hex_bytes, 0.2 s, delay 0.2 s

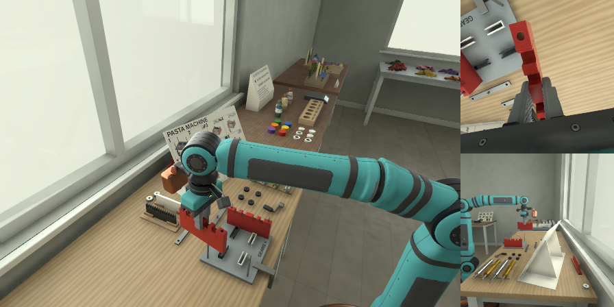R -46 547 520, -1 100 0, -59 0 -81, 16. Base. Camera 740, 3 53 85, 100 -6 0

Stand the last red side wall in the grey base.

8E67A287E809804769FFF800800800
